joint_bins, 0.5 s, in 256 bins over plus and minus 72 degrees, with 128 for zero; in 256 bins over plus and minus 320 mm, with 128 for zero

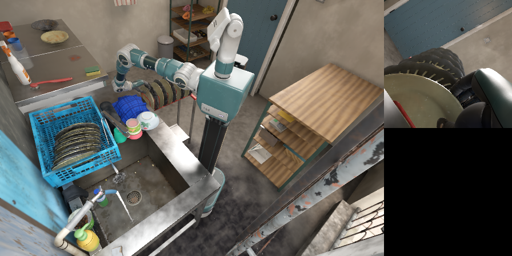R joints -8 91 -87 64 -55 76 -51, -135 -595 294, -37 44 -82, -90 6 44, 18, tips 15 37 123, 20 73 125, 4 68 125, -12 64 121, -28 69 109. Torso joints 732. Base. Camera 771 194 1251, -61 -26 -75, -48 87 9

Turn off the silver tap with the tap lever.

128 128 128 128 128 128 128 95 128 127 128 128 125 128 128 127 128 128 129 128 128 127 128 128 128 128 128
